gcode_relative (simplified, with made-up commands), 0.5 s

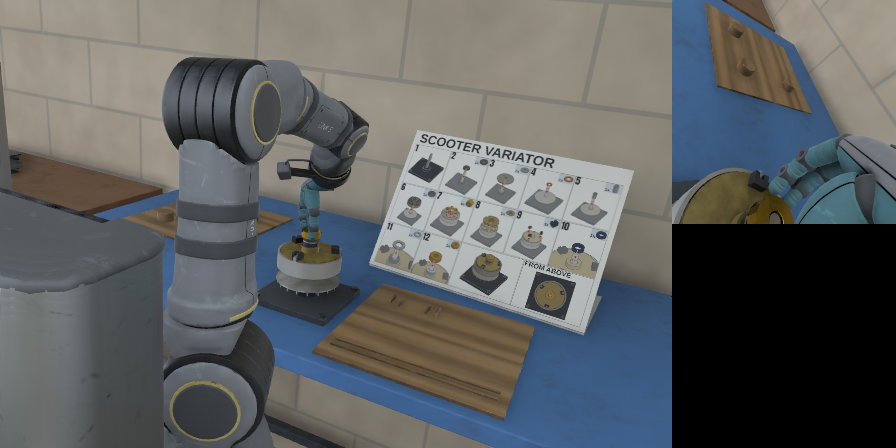R 468 124 132, 1 0 -100, 78 62 1, 35, tips 14 16 104, 20 63 105, 4 63 106. Base. Camera -340 -296 456, 86 40 -32, 45 -89 9

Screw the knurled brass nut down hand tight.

G91 G1 X1.1 Y-0.8 Z-0.6 A-1.3 B0.2 C57.6 S35.1
M100 (thumb) -1.1 -0.3 0.0
M100 (middle) 1.0 0.8 -1.0
